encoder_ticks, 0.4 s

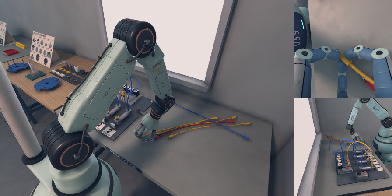R joints 13 37 118 13 51 6, 294 -34 27, -45 27 -85, 73 -44 -52, 11, tips 0 -14 131, 12 4 131, -12 4 131. Torso joints 303. Base. Camera -120 -369 693, 65 46 -60, 57 -82 -1
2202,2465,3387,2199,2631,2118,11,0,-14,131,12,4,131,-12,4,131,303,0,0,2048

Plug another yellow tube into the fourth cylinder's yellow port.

2202,2444,3390,2196,2651,2124,0,0,-9,128,3,1,125,-3,1,125,303,0,0,2048
